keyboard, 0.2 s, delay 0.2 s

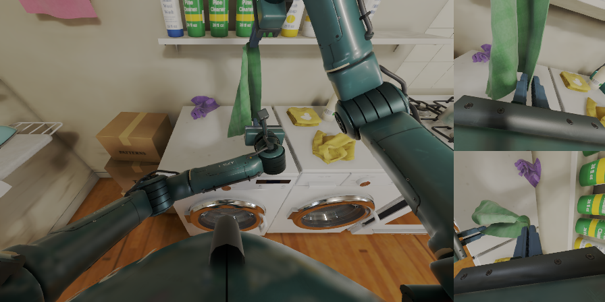R 72 75 490, -10 75 66, -10 -66 74, 2. L 111 306 452, 1 16 99, 100 -1 0, 10. Base. Head 0 45. Camera 1359, 0 71 71, 100 0 0

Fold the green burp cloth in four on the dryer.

R> x2 L> x10
